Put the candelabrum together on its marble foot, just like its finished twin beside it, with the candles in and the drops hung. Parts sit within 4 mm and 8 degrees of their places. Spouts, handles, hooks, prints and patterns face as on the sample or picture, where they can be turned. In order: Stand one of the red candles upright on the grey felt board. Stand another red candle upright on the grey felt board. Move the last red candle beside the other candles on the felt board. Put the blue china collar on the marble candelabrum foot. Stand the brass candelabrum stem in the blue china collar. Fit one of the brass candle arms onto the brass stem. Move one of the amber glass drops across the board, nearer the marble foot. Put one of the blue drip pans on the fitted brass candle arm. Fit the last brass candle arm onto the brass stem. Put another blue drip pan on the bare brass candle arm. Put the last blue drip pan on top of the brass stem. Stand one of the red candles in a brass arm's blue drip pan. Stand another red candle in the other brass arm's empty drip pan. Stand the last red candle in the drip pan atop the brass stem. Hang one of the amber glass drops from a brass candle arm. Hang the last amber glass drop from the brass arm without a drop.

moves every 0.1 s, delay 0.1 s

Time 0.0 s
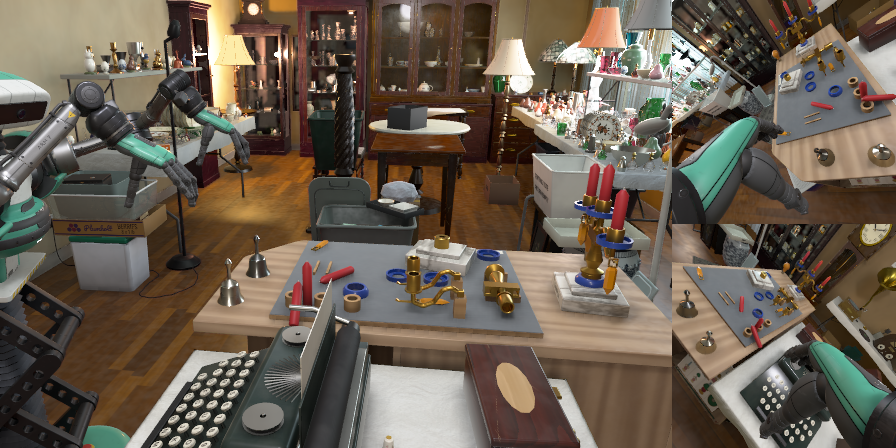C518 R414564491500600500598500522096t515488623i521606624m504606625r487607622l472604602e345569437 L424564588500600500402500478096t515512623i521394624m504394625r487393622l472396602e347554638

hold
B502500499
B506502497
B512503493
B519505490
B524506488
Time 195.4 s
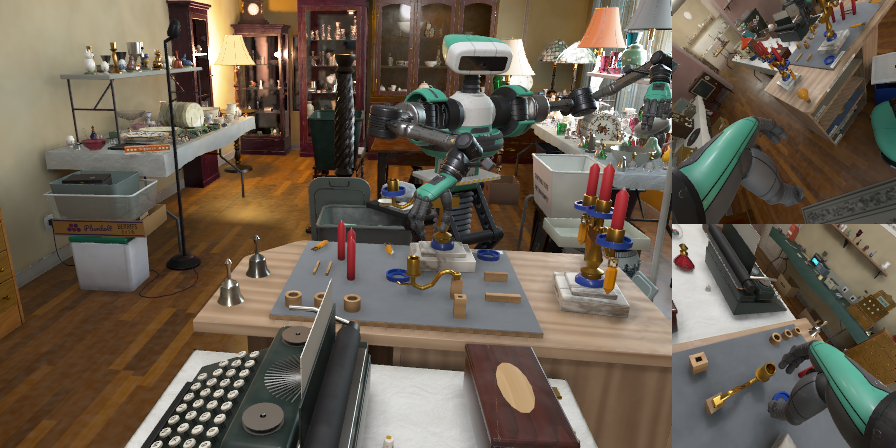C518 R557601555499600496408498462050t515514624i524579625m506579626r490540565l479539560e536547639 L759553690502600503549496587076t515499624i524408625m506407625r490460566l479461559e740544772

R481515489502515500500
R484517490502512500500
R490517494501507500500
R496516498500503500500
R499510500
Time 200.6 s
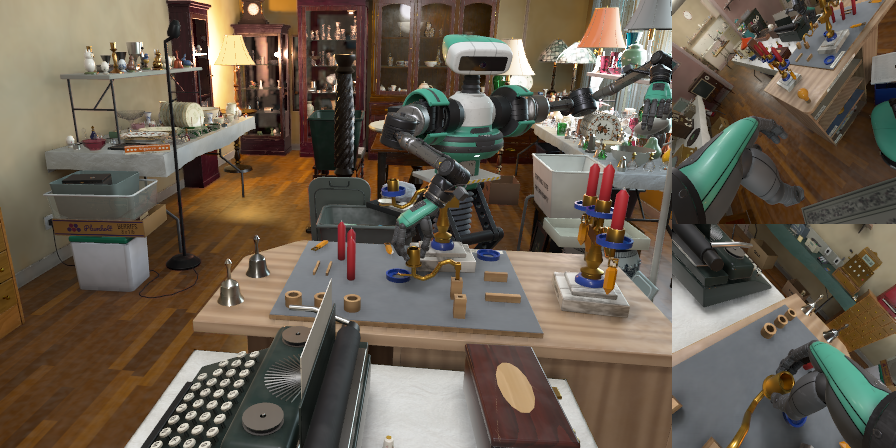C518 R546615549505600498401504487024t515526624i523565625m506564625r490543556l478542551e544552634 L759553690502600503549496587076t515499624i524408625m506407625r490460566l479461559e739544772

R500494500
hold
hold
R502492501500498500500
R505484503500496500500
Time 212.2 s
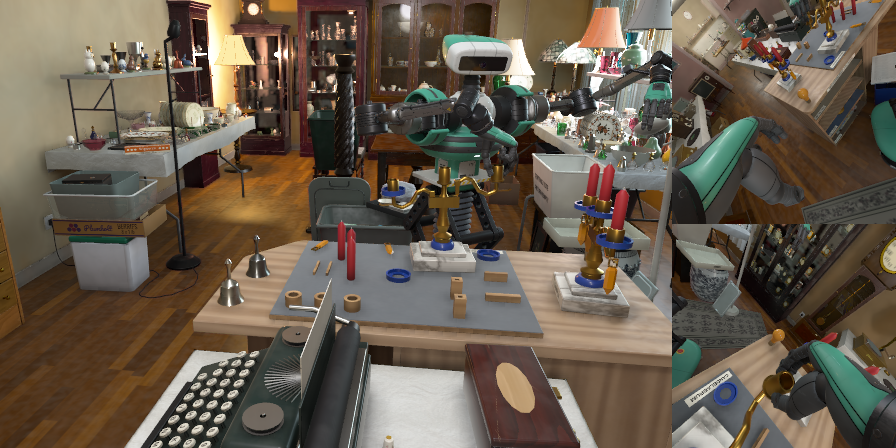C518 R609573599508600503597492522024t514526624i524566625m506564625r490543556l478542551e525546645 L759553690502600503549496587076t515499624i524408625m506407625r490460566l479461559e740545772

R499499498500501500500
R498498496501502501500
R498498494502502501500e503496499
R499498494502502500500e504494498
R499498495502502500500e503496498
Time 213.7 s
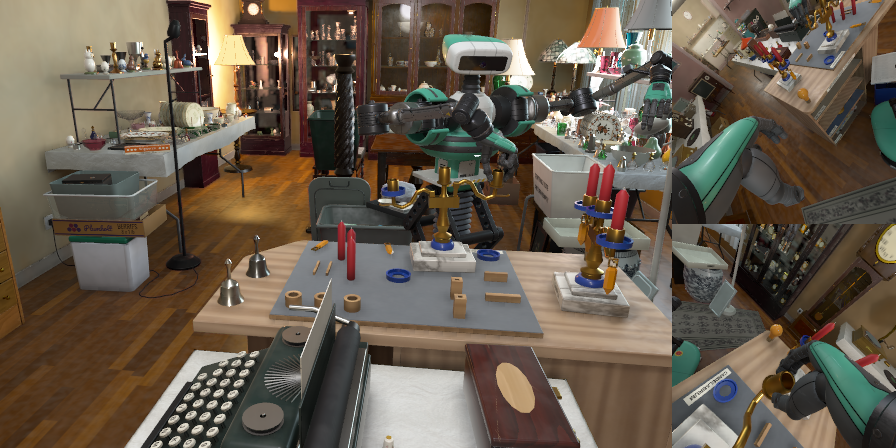C518 R608576595507600506598492517024t514527624i524566625m506564626r490543556l478542551e527545645 L759553690502600503549496587076t515499624i524408625m506407625r490460566l479461559e740544772

hold
R500496500
R500493500
R500492500
R500492500
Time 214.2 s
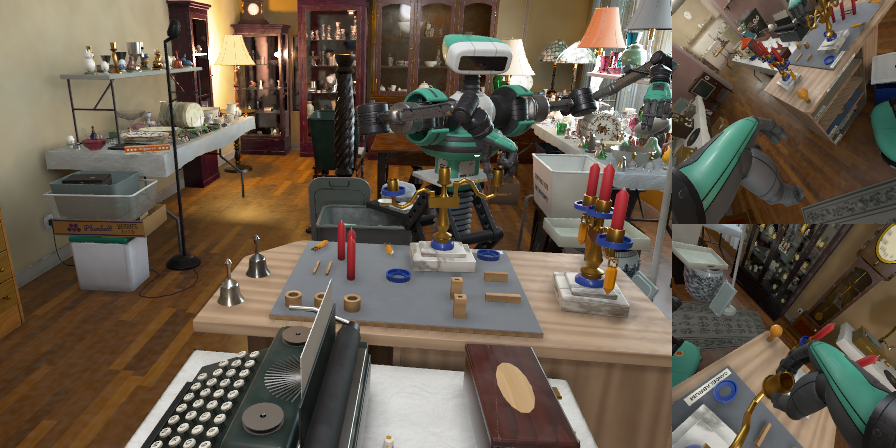C518 R608575595507600506598492517024t515526624i524566625m506564625r490543556l478542551e527545645 L759553690502600503549496587076t515499624i524408625m506407625r490460566l479461559e740544772

R500494500
hold
hold
hold
R499499503500499500500
R499499506499498501500
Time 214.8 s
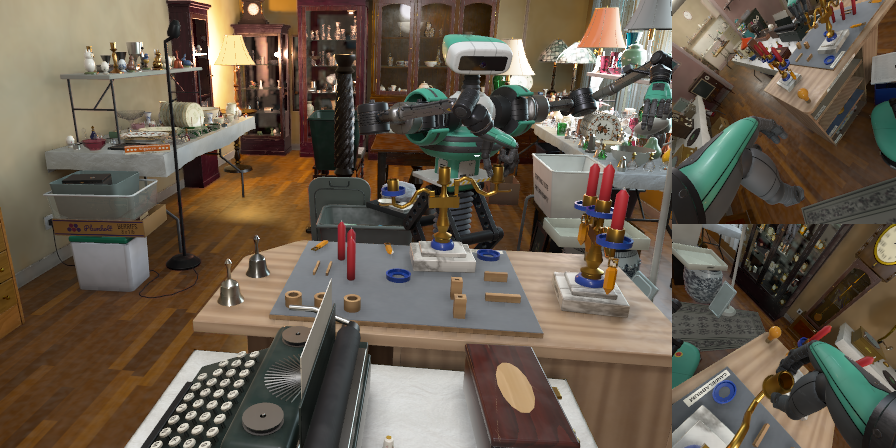C518 R608573595508600506598491517024t515526624i524566625m506564625r490543556l478542551e527545644 L759553690502600503549496587076t515499624i524408625m506407625r490460566l479461559e740544772

R499499507498497501500
R499499507498497500500
R499501505499498500500
R500503503
R500505501500499500500
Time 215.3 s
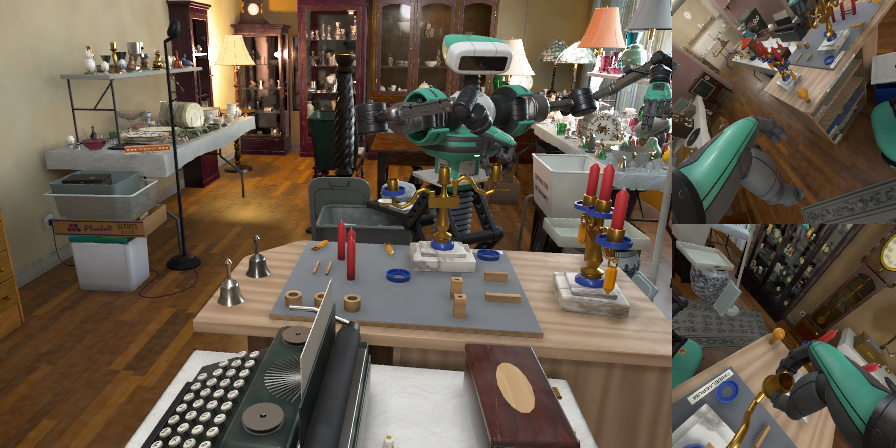C518 R608573598507600504597492521024t515526624i524566625m506564625r490543556l478542551e525545646 L759553690502600503549496587076t515499624i524408625m506407625r490460566l479461559e739544772

R500506501
R500506500
R500506500
hold
hold
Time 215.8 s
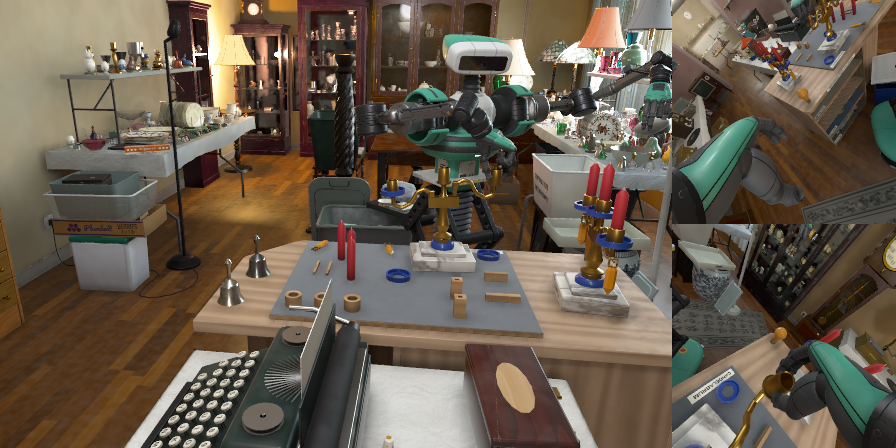C518 R608576599507600504597492522024t515527624i524566625m506564626r490543556l478542551e525546646 L759553690502600503549496587076t515499624i524408625m506407625r490460566l479461559e740544772

hold
R498497500
R498494500
R499492500
R500492500
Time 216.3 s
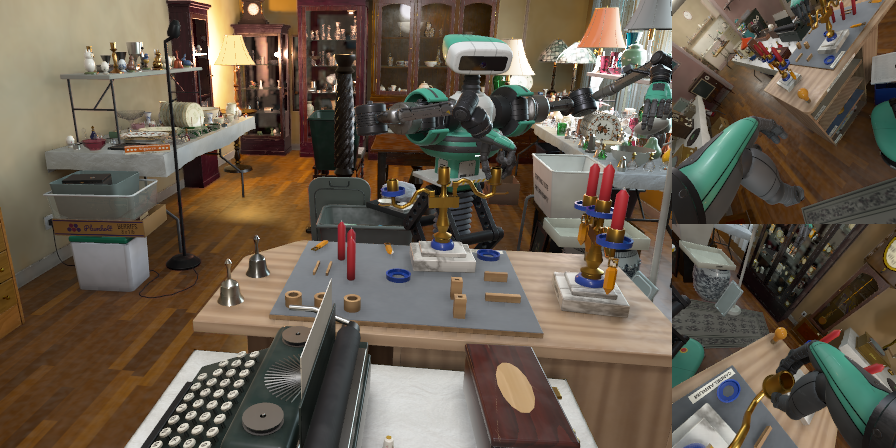C518 R608575599507600504597493522024t515527624i524566625m506564626r490543556l478542551e525546646 L759553690502600503549496587076t515499624i524408625m506407625r490460566l479461559e740544772

R500494500
hold
Rt501525492i498486495
hold
hold
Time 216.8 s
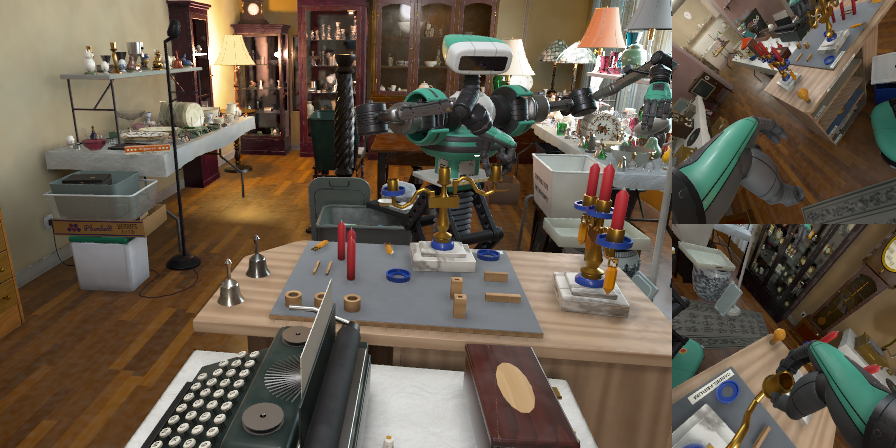C518 R608573598507600504597492522024t515526624i524566625m506564625r490543556l478542551e525545645 L759553690502600503549496587076t515499624i524408625m506407625r490460566l479461559e739544772

R501499499501501500500
R501498497502502500500
R501500498
R501502500
R500503500
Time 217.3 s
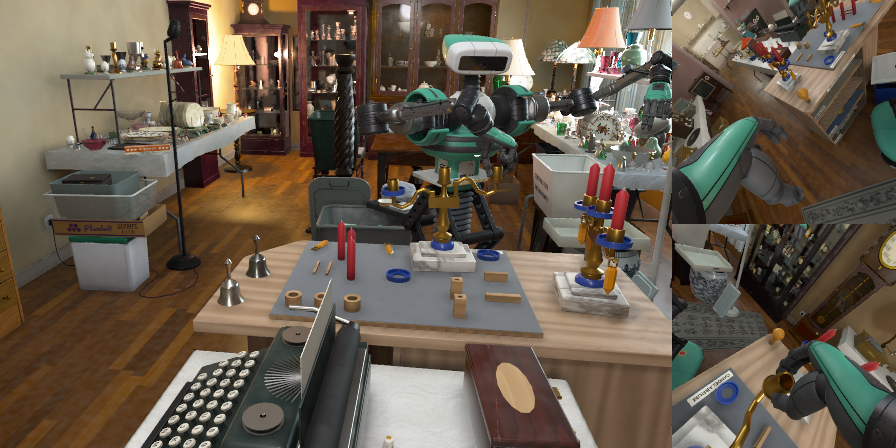C518 R609574598507600505598492520024t514526624i524565625m506564625r490543556l478542551e526545645 L759553690502600503549496587076t515499624i524408625m506407625r490460566l479461559e740544772

R500503500
R500504500
R500504500
R500503500
R500503501
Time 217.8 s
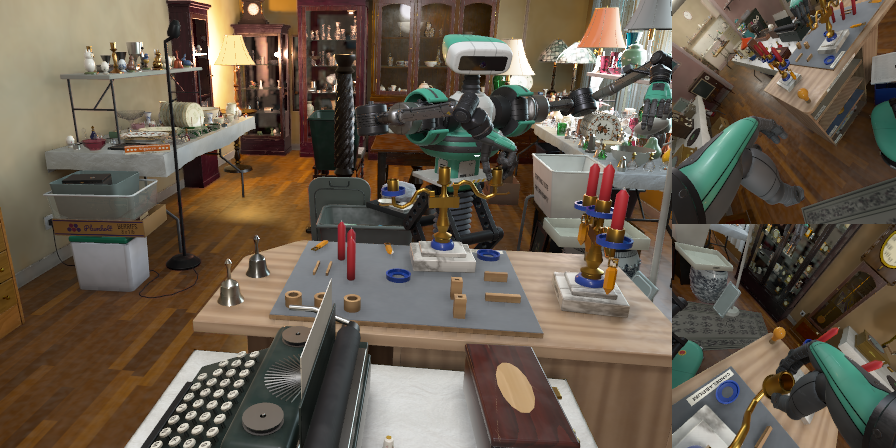C518 R609576598507600505598492520024t515526624i524565625m506564625r490543556l478542551e526546645 L759553690502600503549496587076t515499624i524408625m506407625r490460566l479461559e740544772

R500502501
hold
R500499500
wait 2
R500502500
R501505500
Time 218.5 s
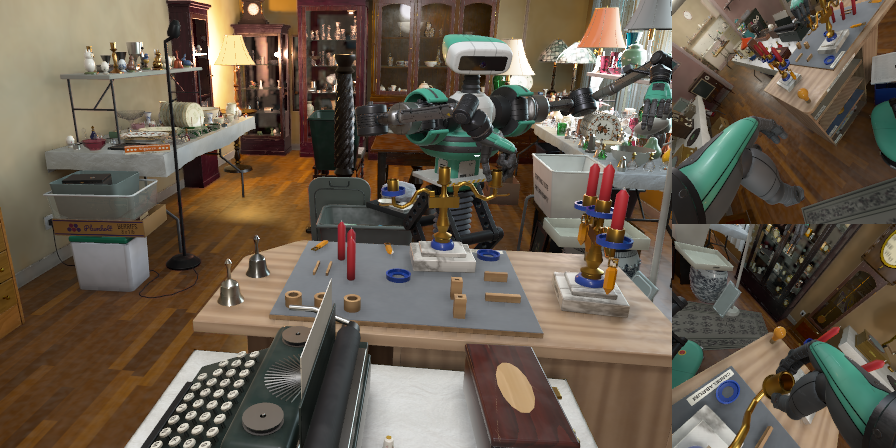C518 R609577598507600505598492520024t515526624i524565625m506564625r490543556l478542551e526546645 L759553690502600503549496587076t515499624i524408625m506407625r490460566l479461559e740544772

R501507500
R500506500
R500506500
R500506501500500499500
R500504501
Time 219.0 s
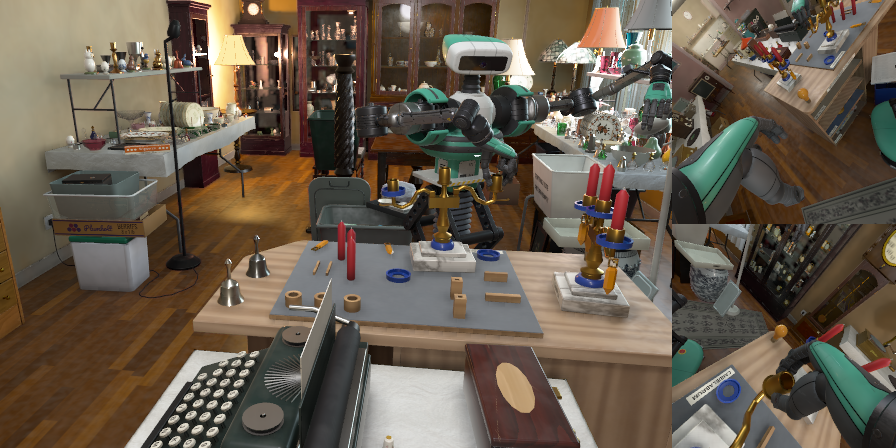C518 R609580598507600505598492520024t514526624i524565625m506564625r490543556l478542551e526547645 L759553690502600503549496587076t515499624i524408625m506407625r490460566l479461559e740544772

Rt503525492i498487496
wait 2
R500500500t502513497i499493498m500494498
Rt499500500i500499500m500499500
Rt500499500i500501500m500501500
Rt500499500i500502500m500502500
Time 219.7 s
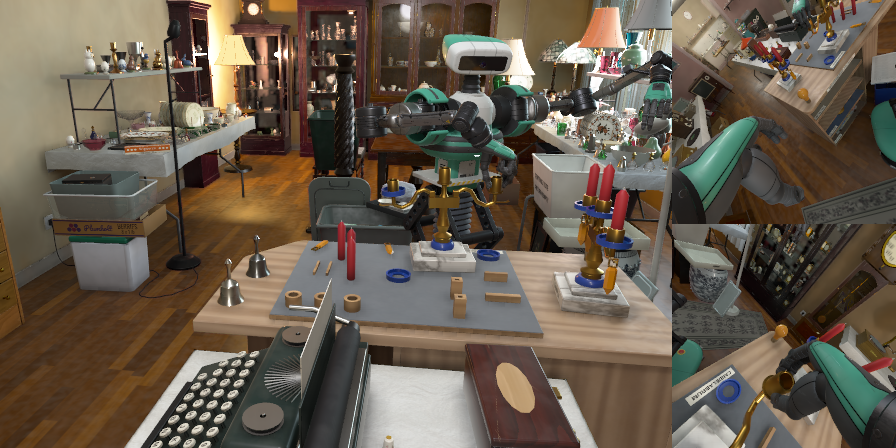C518 R609581598508600505598491520025t515525625i524566625m506564626r490543556l478542551e525547645 L759553690502600503549496587076t515499624i524408625m506407625r490460566l479461559e740544772

Rt500499500i500502500m500502500
Rt500498500i500502500m500502500
Rt500493500i500508500m500510499r500498504l500499502
Ri499508500r500499503l501497503
Rr500498507l500498505
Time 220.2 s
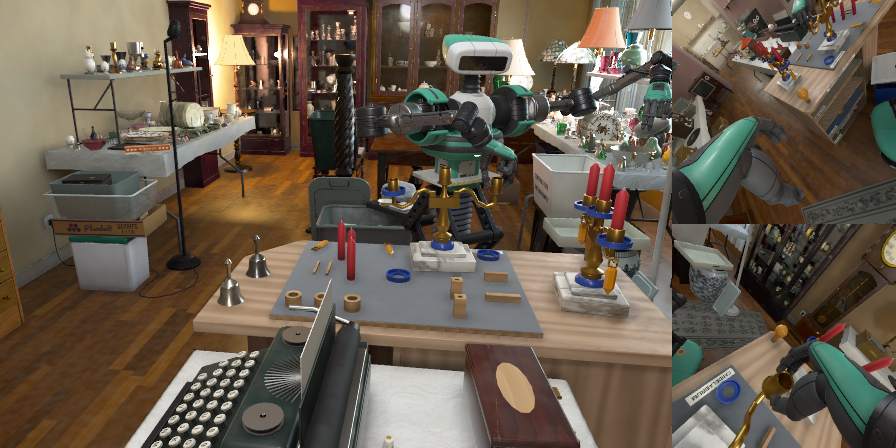C518 R609581598508600505598491520034t515521625i524571625m506570626r490543557l478541552e525547645 L759553690502600503549496587076t515499624i524408625m506407625r490460566l479461559e740544772

Rr500499504l500499503
Rr500500504l500500502
Rr500500502l501500502
Rr500500502
Rt500501500r500500502l500500502
Rl500500502
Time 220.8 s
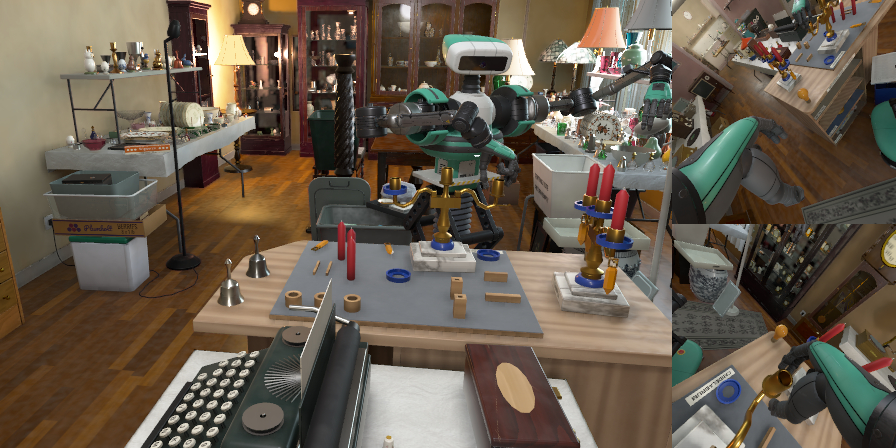C518 R609581598508600505598491520045t515517625i523577625m506577625r490541565l479539558e525547645 L759553690502600503549496587076t515499624i524408625m506407625r490460566l479461559e740544772

Rr500499501
hold
R500495500t500494500i500505500m500505500
R500486500t500489500i500511500m500511500e502493499 Le499500500
R499480500t500484500i500515500m500515500
R499478500t500486500i500514500m500514500
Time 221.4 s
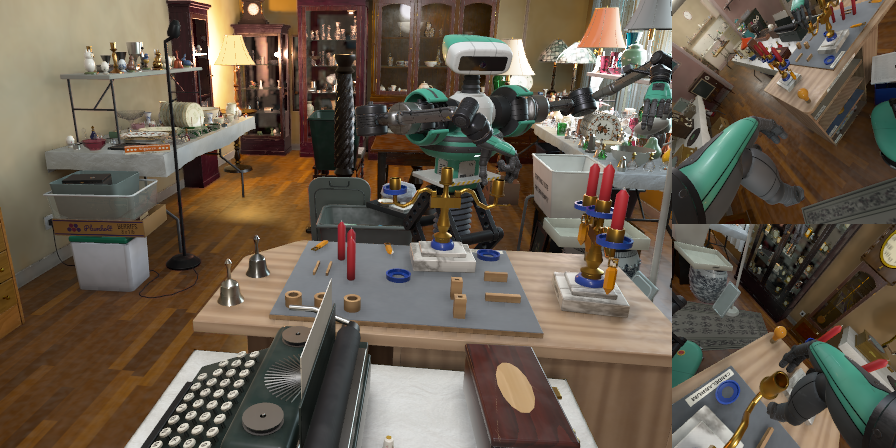C518 R609578598508600505598491520060t515510625i523585626m506585625r490540566l479539560e526546645 L759553690502600503549496587076t515499624i524408625m506407625r490460566l479461559e739544772

R495480496
R487483488500501501500
R478488478500502501500
R470493469500503501500
R464498465499503502500
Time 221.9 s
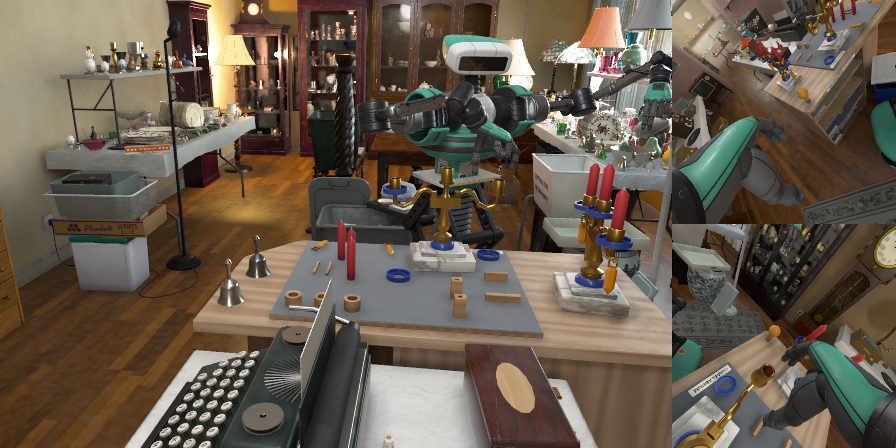C518 R602569591508600505598492518083t515498625i523596626m506596625r490540566l479539560e527544644 L759553690502600503549496587076t515499624i524408625m506407625r490460566l479461559e739544772

R461502466499503502500
R460509470499504501500e504497497
R460517474499504502500
R461525481499504502500
R464534489499504502500
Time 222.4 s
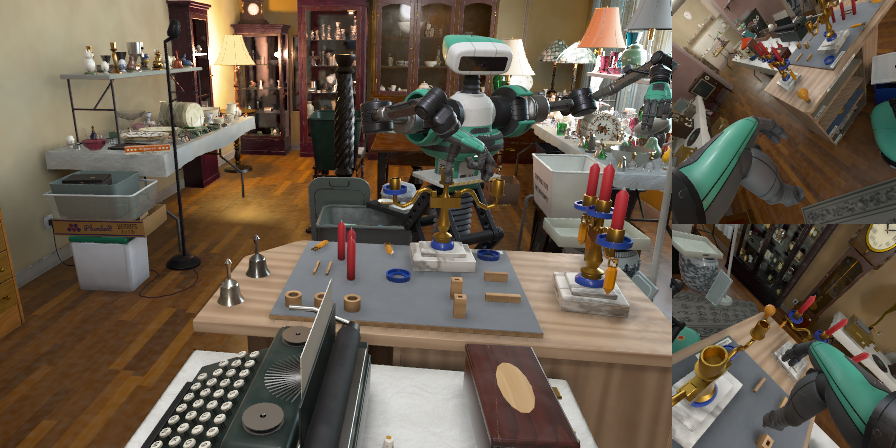C518 R580574574505600503599494511083t515498625i523596626m506596625r490540566l479539560e529543643 L759553690502600503549496587076t515499624i524408625m506407625r490460566l479461559e739544772

R466539495499504502500
R468541499499504501500
R470542501499503501500
R470542501499503501500
R470542501499504501500
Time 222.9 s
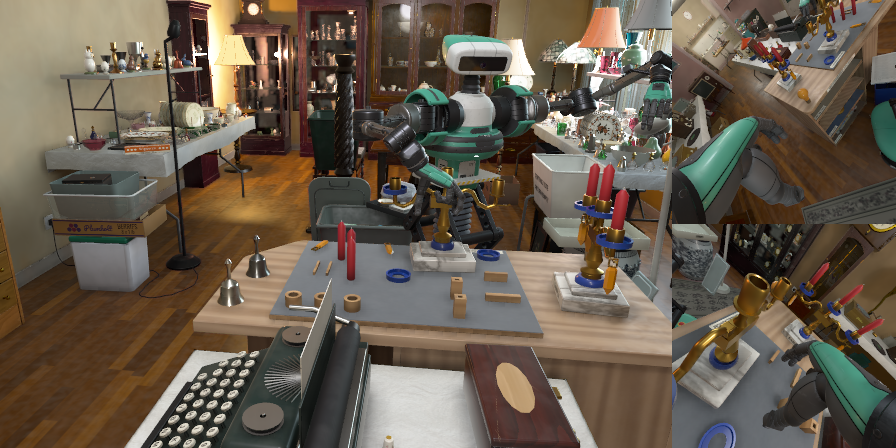C518 R562596572503600502600497504083t515498625i523596626m506596625r490540566l479539560e523550647 L759553690502600503549496587076t515499624i524408625m506407625r490460566l479461559e739544772

R470542501499504502500
R470542501499503502500
R471542501500503501500
R474539501500503501500
R481535500499502501500e504506497
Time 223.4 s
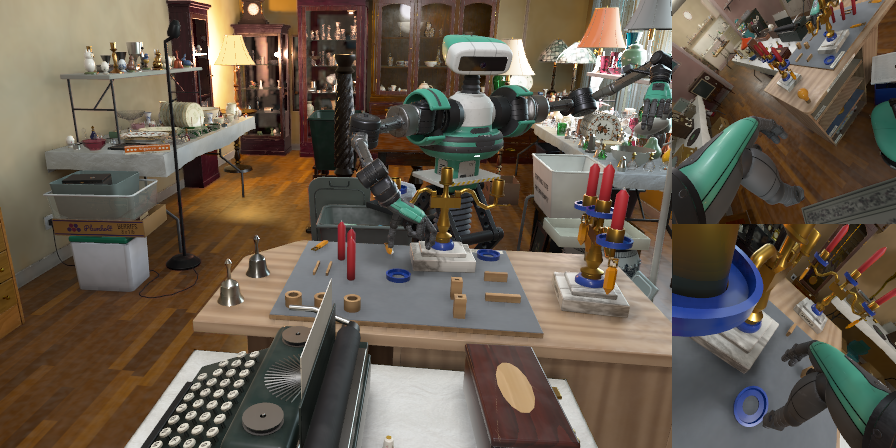C518 R546619573500600501600500498083t515498625i523596626m506596625r490540566l479539560e520555650 L759553690502600503549496587076t515499624i524408625m506407625r490460566l479461559e739544772

R488529500e505505496
R495522500e505506497
R498515501500501500500e503505497
R500506500
hold
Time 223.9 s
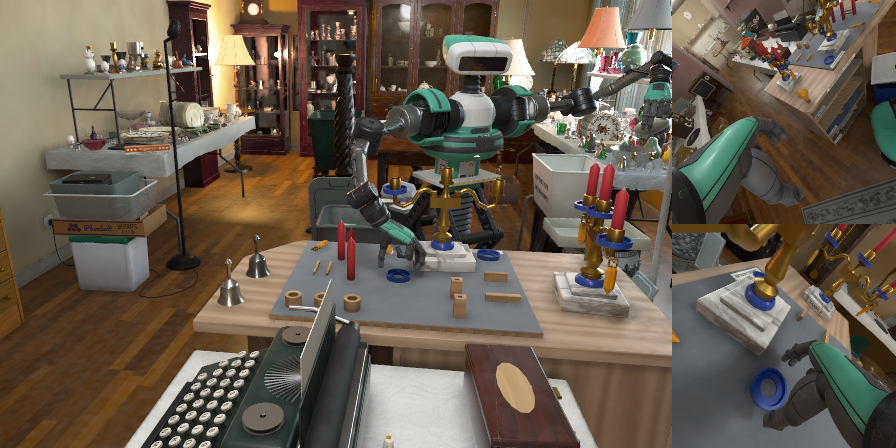C518 R541632573500600500600500495083t515498625i523596626m506596625r490540566l479539560e523558648 L759553690502600503549496587076t515499624i524408625m506407625r490460566l479461559e740544772

hold
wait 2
R500503501499500500500
R500507503498500500500
R499509503
R499509501
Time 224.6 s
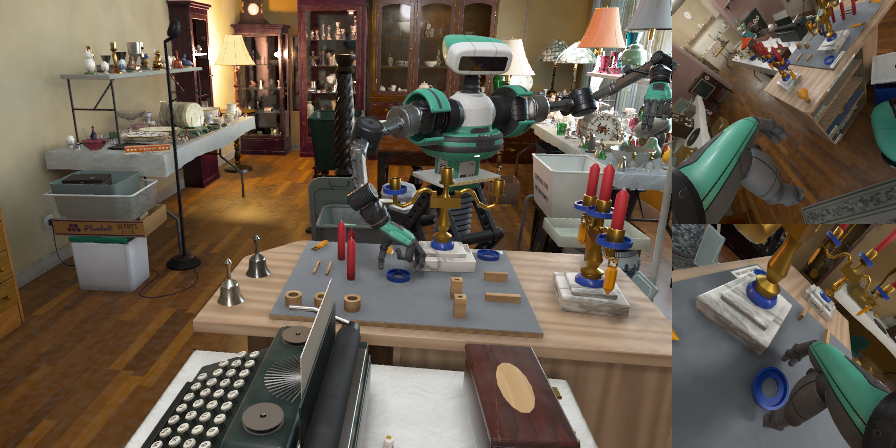C518 R541633573500600499600500495083t515498625i523596626m506596625r490540566l479539560e522558649 L759553690502600503549496587076t515499624i524408625m506407625r490460566l479461559e739544772

R500509500
R501509500
R500509500
R500508500
R500505501
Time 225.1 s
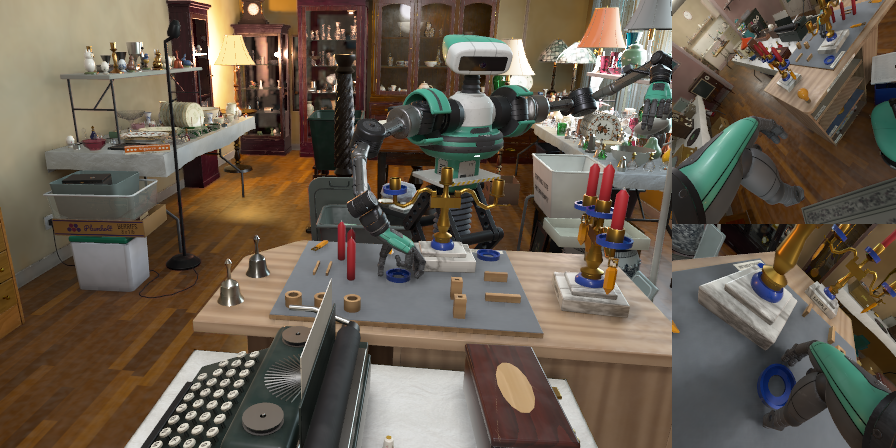C518 R541638573500600498600500495083t515498625i523596626m506596625r490540566l479539560e523560648 L759553690502600503549496587076t515499624i524408625m506407625r490460566l479461559e739544772

R499503501500500500500
Rm500501501
hold
Rt500501500i500498500m500496501
Rt500504500i500496500m500494501
hold
Rt500504500i500496500
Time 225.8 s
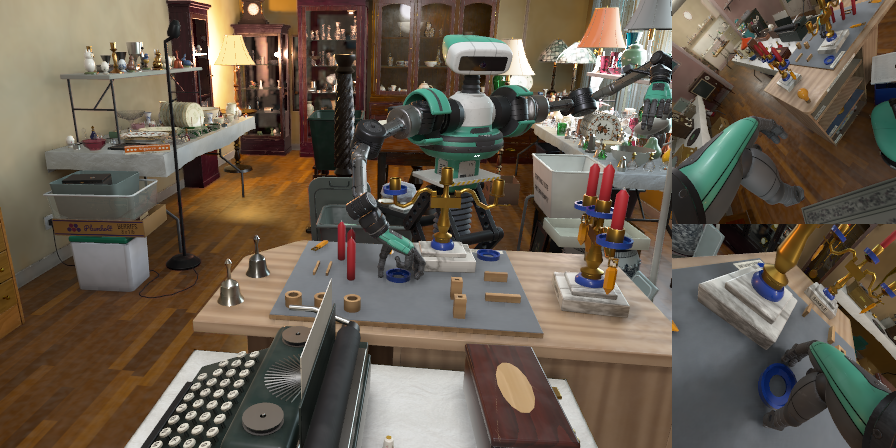C518 R541639573501600498600499495081t515499625i523594626m506595625r490540566l479539560e523561648 L759553690502600503549496587076t515499624i524408625m506407625r490460566l479461559e739544772

Rt500504500i500496500m500495500
Rt500504500i500496500
Rt500504500i500496500m500499500
Rt500505500i500496500
Ri500496500m500499500
Rt500505500i500496500m500499500
Rt500505500i500495500
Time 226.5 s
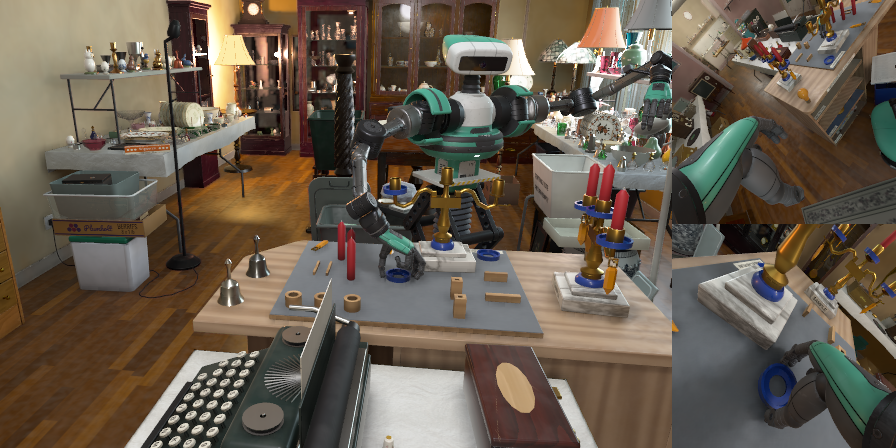C518 R541639573501600498600499495072t514504624i523587625m506595625r490540566l479539560e523561648 L759553690502600503549496587076t515499624i524408625m506407625r490460566l479461559e739544772

Rt501505500
Rt501505500i500495500
Rt501505500
Rt500506500i500495500
hold
Rt500501500i500495500
Rt501506500i500497500m500497500
Rt501513500i500494500m500494500r500500497l501500498
Rt501518499i499492500m500491500
Ri499491500m500494500r500500497l501500497
Rt501518498i499488499m500495500r500500497l501500497
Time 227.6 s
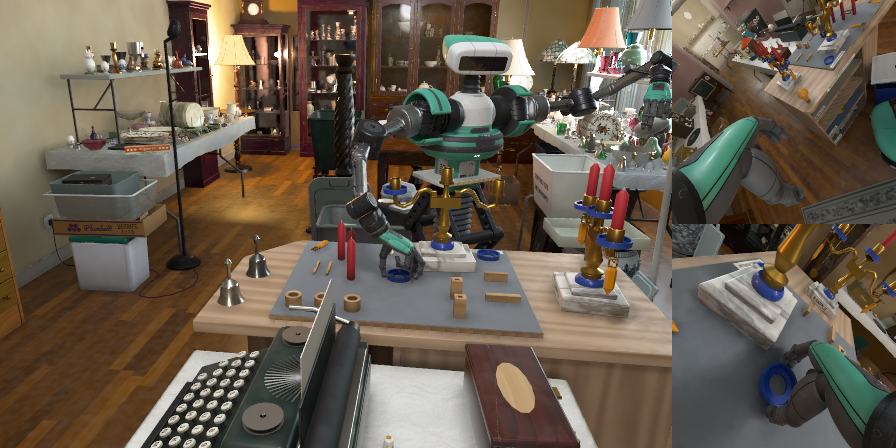C518 R541639573501600498600499495064t515509624i524586625m506590625r490540564l479539558e523561648 L759553690502600503549496587076t515499624i524408625m506407625r490460566l479461559e739544772

Ri499486499r500500497
Rr500500497l500500498
Rt502517498m500497500r500500497l500500498
R500502500
R500494500i499487499r500501498l500501498
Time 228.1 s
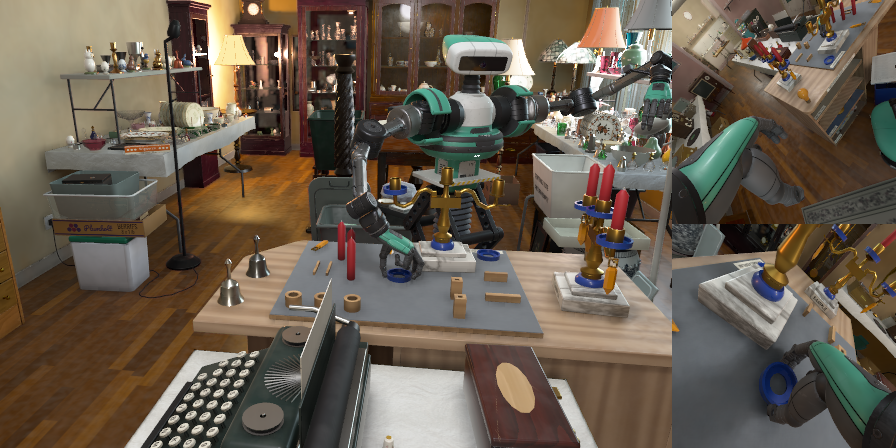C518 R541639573501600498600499495061t514510624i524586625m506587625r491540559l479539554e523561648 L759553690502600503549496587076t515499624i524408625m506407625r490460566l479461559e739544772

R499485500
R497478501i499485499
R494473503r499501499l500501499
R486467507
R480462509
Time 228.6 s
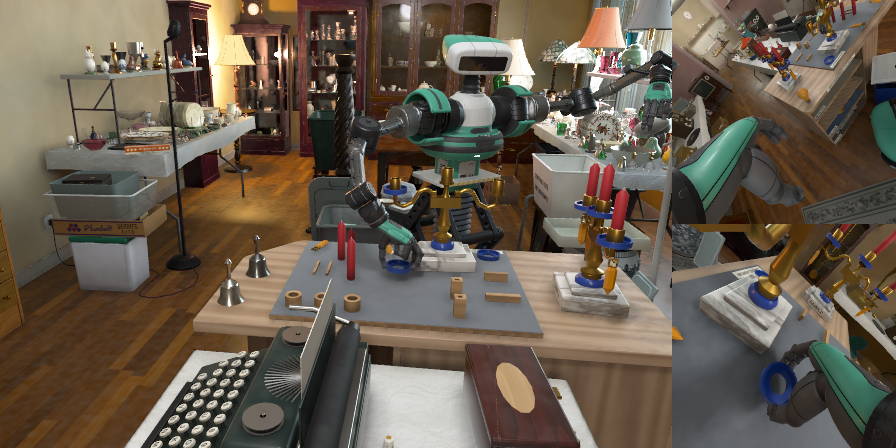C518 R540630574500600498600500495061t514511624i524586625m506587625r490541557l479540552e520557650 L759553690502600503549496587076t515499624i524408625m506407625r490460566l479461559e739544772

R488459507r500501499l500501499
R502459504
R523468497
R540480491
R549489488
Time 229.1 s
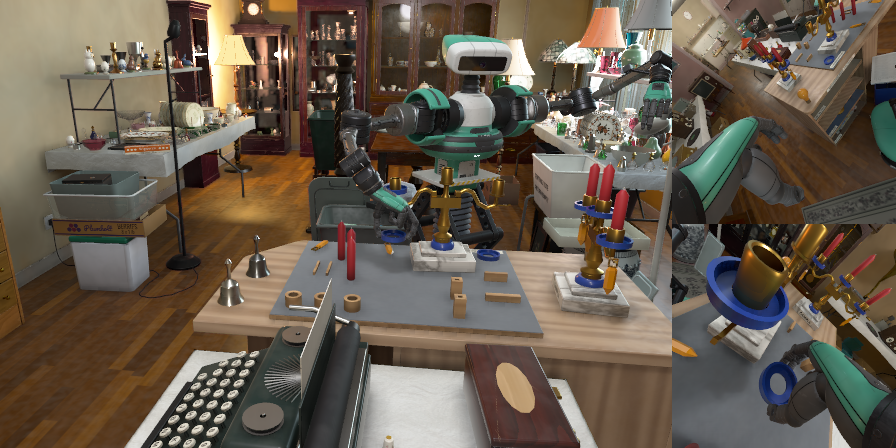C518 R539610577501600498600499495061t514511624i524586625m506587625r490542556l478542551e514553656 L758553690502600503549496587076t515499624i524408625m506407625r490460566l479461559e739544772

R551493487
R550494487e516497483
R549494487499500500500
R549493487
R550494488t503517499r500501500
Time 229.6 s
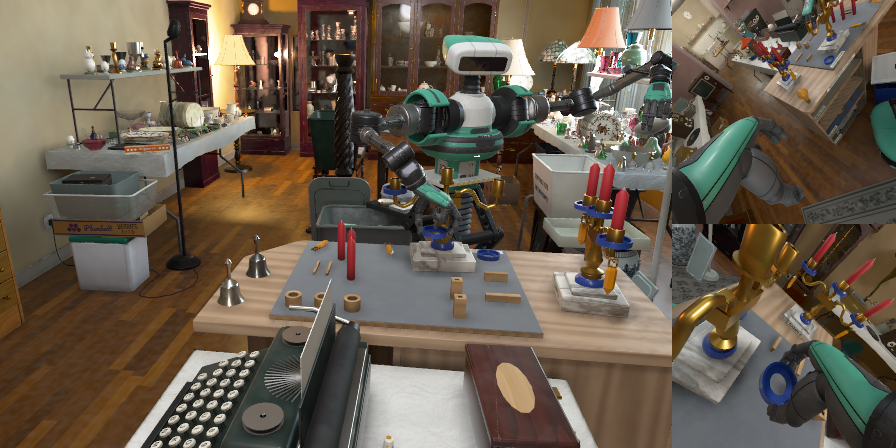C518 R566606569500600498600500495061t514511624i524586625m506587625r490542556l478542551e522552648 L759553690502600503549496587076t515499624i524408625m506407625r490460566l479461559e740545772

R549495488
R547495488
R541495489
R535495491
R526496494
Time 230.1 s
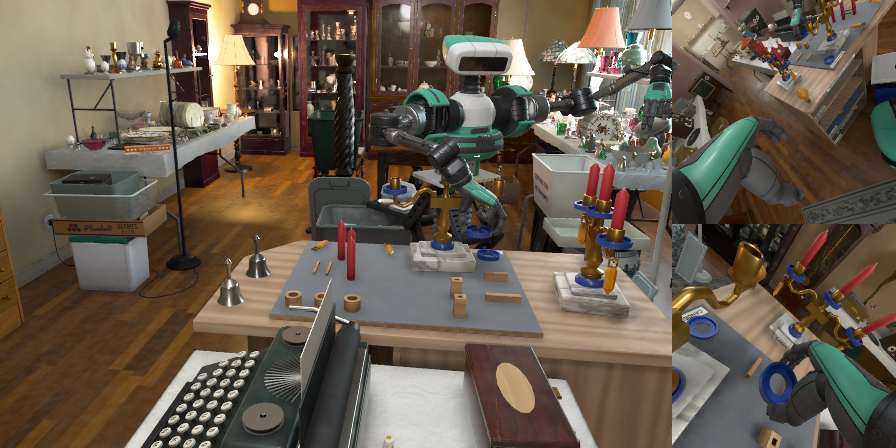C518 R591603563500600498600500496061t515511624i524586625m506587625r490543556l478542551e537552638 L759553690502600503549496587076t515499624i524408625m506407625r490460566l479461559e740545772

R518497496e513496494
R509498498
R503499499
hold
hold
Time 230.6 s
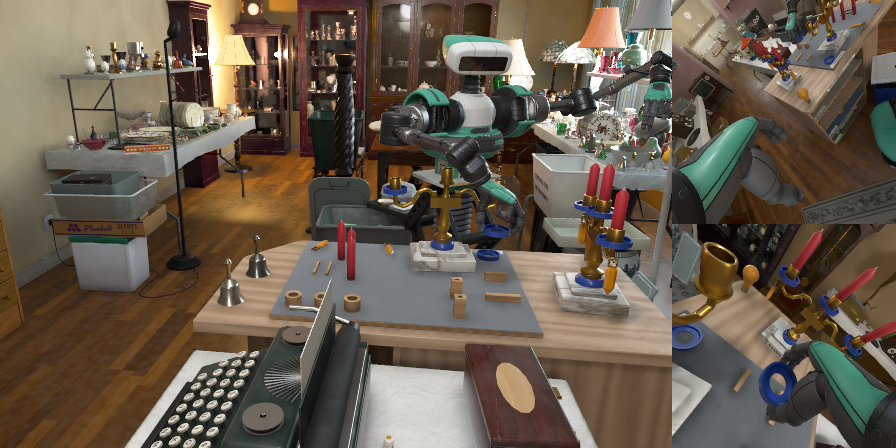C518 R600602561500600498600500495061t515511624i524586625m506587625r490543556l478542551e543551635 L759553690502600503549496587076t515499624i524408625m506407625r490460566l479461559e739544772

hold
B501500494
B501501483
B502502471
B504503460
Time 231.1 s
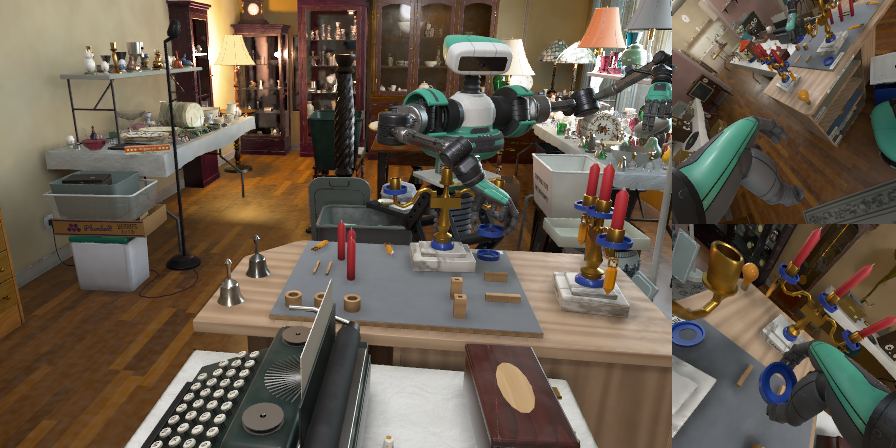C518 R595602561500600498600500492061t515511624i524586625m506587625r490543556l478542551e541551636 L758553685502600503552497585076t515499624i524408625m506407625r490460566l479461559e741544769

B505504450
B505504441
B506504434
B507504428
B507505425
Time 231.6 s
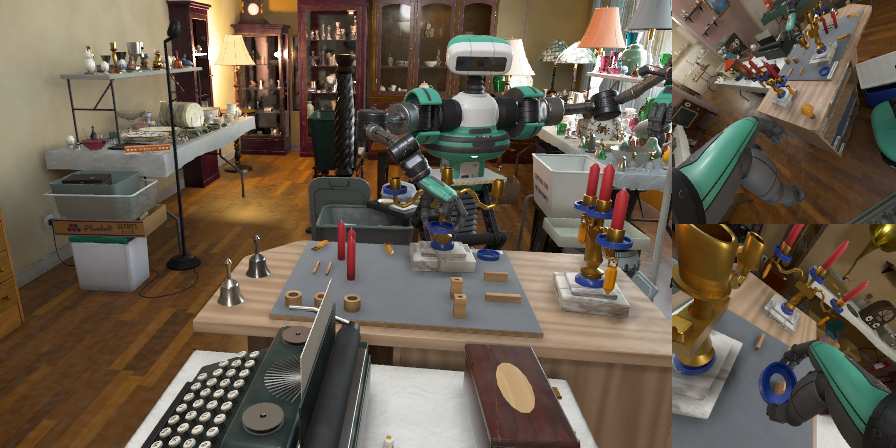C518 R561602568500600498596500471061t515511624i524586625m506587625r490543556l478542551e526551652 L747553655503600502569497572076t515499624i524408625m506407625r490460566l479461559e748544743

B507505423
B507505424
B507504427
B506504431
B505504437
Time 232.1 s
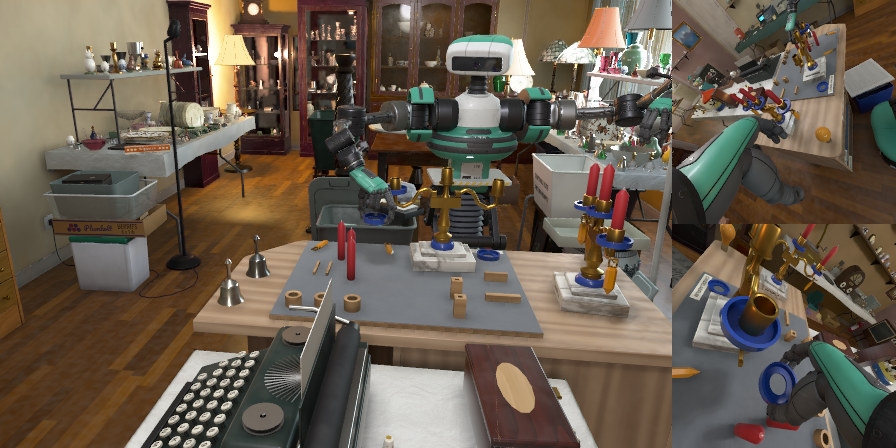C518 R521602588499600498584499445061t515511624i524586625m506587625r490543556l478542551e511551679 L724554619503600502587496550076t515499624i524408625m506407625r490460566l479461559e749544703

B505504445
B504503455
B503502465
B502502477
B501501489
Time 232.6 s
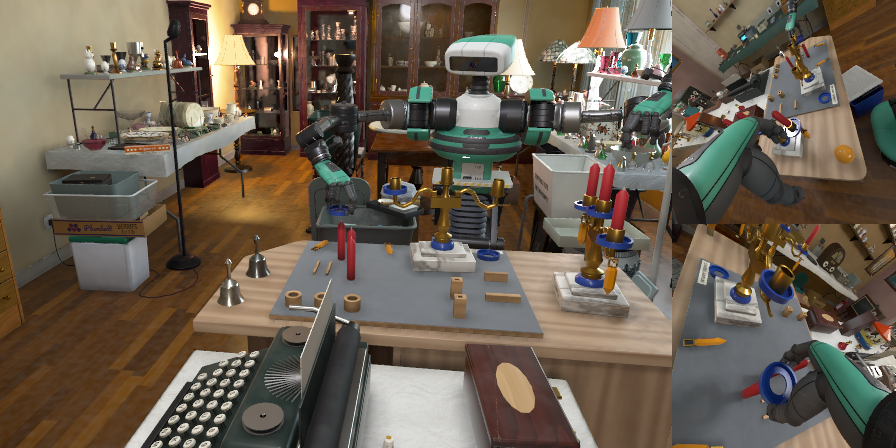C518 R499602606499600498572499431061t515511624i524586625m506587625r490543556l478542551e505551699 L704554600504600501594496533076t515499624i524408625m506407625r490460566l479461559e744544676

hold
hold
hold
hold
hold
R509491505
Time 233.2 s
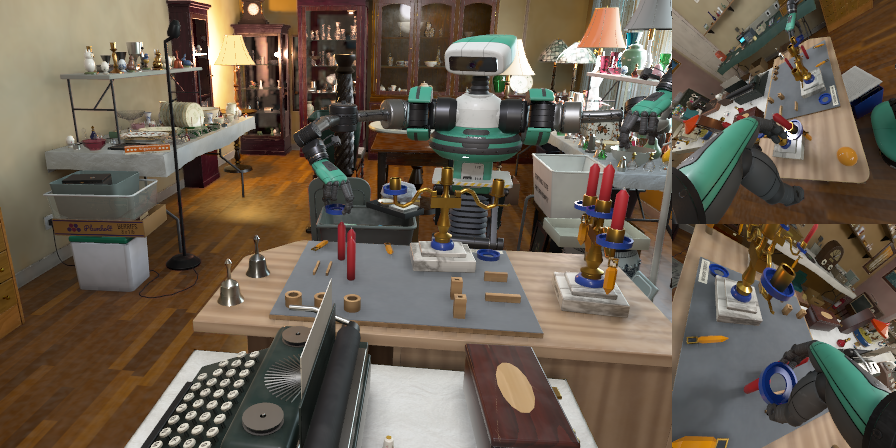C518 R498602608499600498572499430061t515511624i524586625m506587625r490543556l478542551e504551701 L703553600504600501595496532076t515499624i524408625m506407625r490460566l479461559e743544674

R520481510
R529473515
R534468518500501500500
R536466519
R537467519500501500500
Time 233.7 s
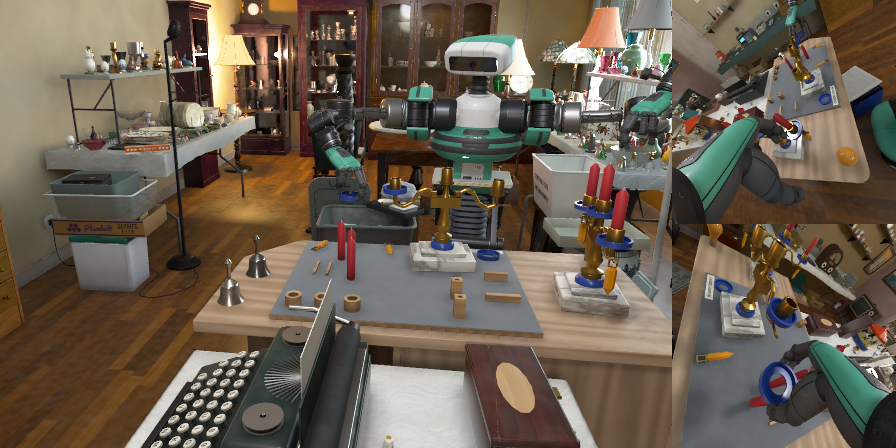C518 R509591613499600498571500430061t515511624i524586625m506587625r490543556l478542551e501547711 L703553600503600501595496532076t515499624i524408625m506407625r490460566l479461559e743544674

R537467518
R537467517500501500500
R540469514e500490506
R544472510e502487498
R547479503500500500500
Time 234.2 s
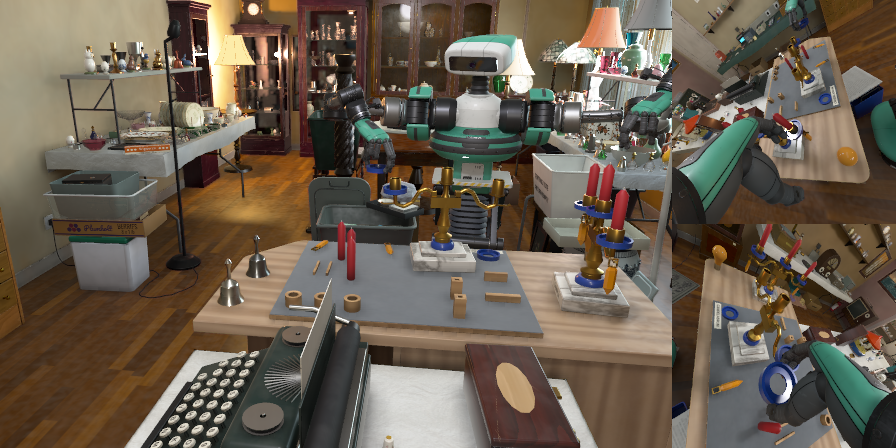C518 R530574623498600497570500429061t515511624i524586625m506587625r490543556l478542551e499543719 L703553600504600501595496532076t515499624i524408625m506407625r490460566l479461559e743544674

R550486496500501500500
R550491489
R549497484500501500500
R549501481e515488467
R549502480e518488466
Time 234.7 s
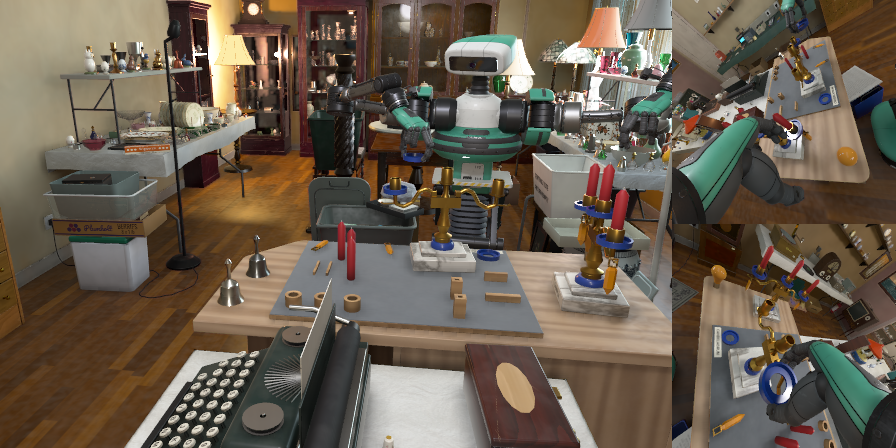C518 R557567620497600498569500428061t515511624i524586625m506587625r490543556l478542551e503538708 L703553600504600501595496532076t515499624i524408625m506407625r490460566l479461559e743544674

R549502479e520489467
R549502479499501500500e524490465
R548502479e526490467
R548503480
R548503480500501500500
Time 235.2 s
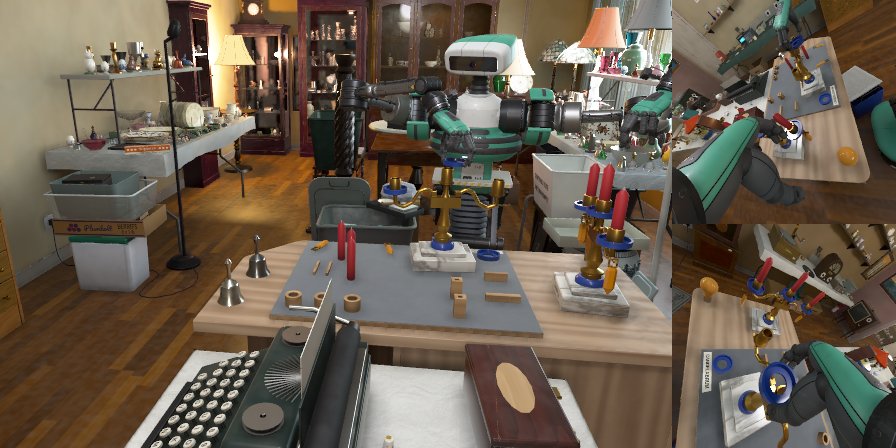C518 R584568608497600498569500427061t515511624i524586625m506587625r490543556l478542551e515531689 L703553600504600501595496532076t515499624i524408625m506407625r490460566l479461559e743544674

R546502480
R541504483499501500500e531494477
R533506486
R520509491
R509513496499500500500
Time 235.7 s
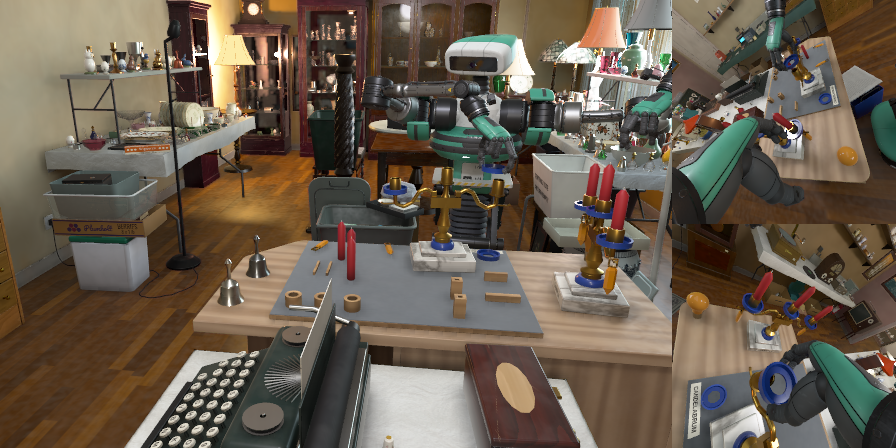C518 R607570598497600498568501426061t515511624i524586625m506587625r490543556l478542551e532529675 L703554600504600501595496532076t515499624i524408625m506407625r490460566l479461559e743544674

R502509499
hold
hold
hold
hold
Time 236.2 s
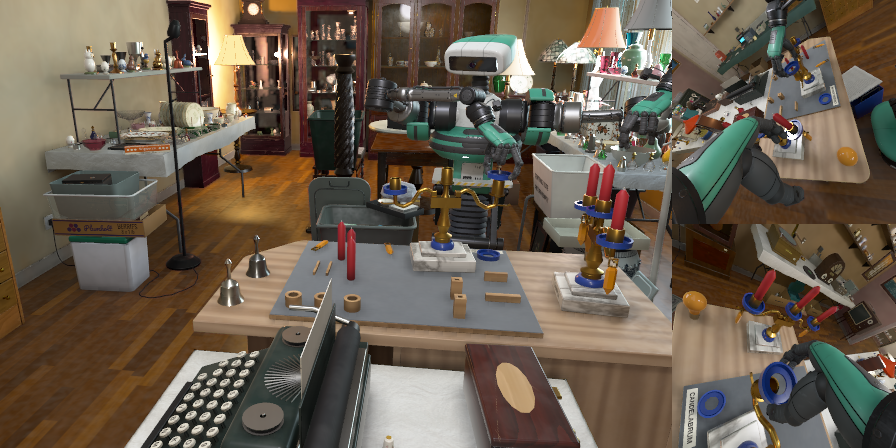C518 R610574597496600497567501426061t515511624i524586625m506587625r490543556l478542551e534530673 L703553600504600501595496532076t515499624i524408625m506407625r490460566l479461559e743544674

R500501502
R500502503500500501500
R500503504
R500503503499500501500
R500504502
